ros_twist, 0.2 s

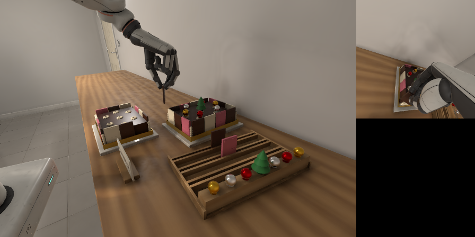R 592 234 977, 1 -1 -100, 96 -29 1, 2, tips 22 54 176, 34 77 178, 9 77 178, -15 61 80, -31 60 73. Camera 438 -406 1121, 27 87 -41, 94 -33 -6

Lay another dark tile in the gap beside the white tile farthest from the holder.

twist: {linear: {x: -0.143, y: 0.164, z: -0.015}, angular: {x: 0.00, y: -0.01, z: 0.68}}
gripper: {position: 0.000}
thumb: {thumb_x: 0.000, thumb_y: 0.000, thumb_z: 0.000}
index: {index_x: 0.000, index_y: 0.000, index_z: 0.000}
middle: {middle_x: 0.000, middle_y: 0.000, middle_z: 0.000}
ring: {ring_x: 0.000, ring_y: 0.000, ring_z: 0.000}
little: {little_x: 0.000, little_y: 0.000, little_z: 0.000}
